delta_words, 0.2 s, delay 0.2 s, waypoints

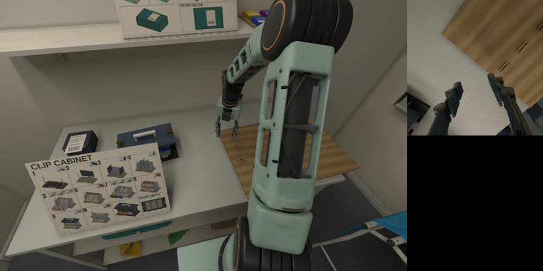R 103 591 554, 0 100 0, 94 0 -34, 58. Base. Head -12 47. Camera 741, 0 73 68, 100 0 0

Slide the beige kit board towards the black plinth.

R right 117 down 19 ccw 16 B500500501
